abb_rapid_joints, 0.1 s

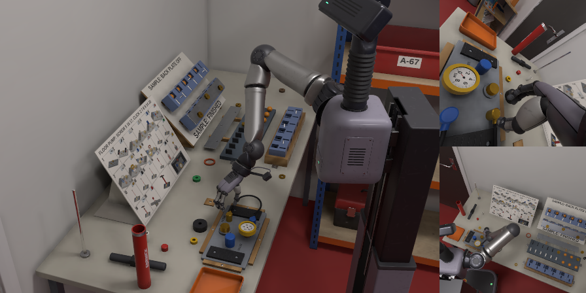R joints 113 45 18 130 -5 33 -70, 372 -120 77, 1 0 -100, 83 55 1, 36, tips 12 15 105, 20 63 106, 5 64 105, -8 34 55. Torso joints 824. Base. Camera 359 1197 1126, 3 -85 -53, -100 -3 0
MoveAbsJ [112.9,45.4,17.6,130.1,-4.9,33.1,-70.1], vmax, fine, tool0;
g_MoveTo 36.0;
Set_thumb [12.2,14.7,104.5];
Set_index [20.0,63.2,105.5];
Set_middle [5.3,63.6,105.2];
Set_ring [-8.4,33.8,55.2];
Set_torso [823.6];
Set_base [0.0,0.0,0.0];

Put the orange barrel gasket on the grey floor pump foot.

MoveAbsJ [112.9,45.5,17.5,130.0,-5.0,32.8,-70.0], vmax, fine, tool0;
g_MoveTo 35.9;
Set_thumb [12.0,14.5,104.5];
Set_index [20.0,64.1,105.5];
Set_middle [4.8,63.2,105.0];
Set_ring [-8.4,33.8,55.0];
Set_base [8.1,-5.3,3.4];
